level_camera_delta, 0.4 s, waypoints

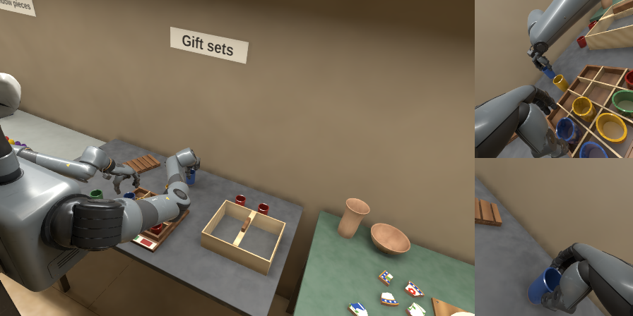R -145 832 1137, 2 99 13, 15 -13 98, 42, tips 16 16 124, 26 75 125, 6 74 124, -13 40 61. L -391 787 920, 0 100 2, -68 1 -73, 60, tips 16 -8 123, 27 -85 125, 6 -85 124, -13 -41 66. Base. Camera 1737, 6 53 85, 99 -12 0

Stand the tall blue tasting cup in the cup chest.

R458433471500491500487t501505500i500496500m500501500r500501499 L381506539500464500501t500500500i500500500m500500500r500500500 B500500500
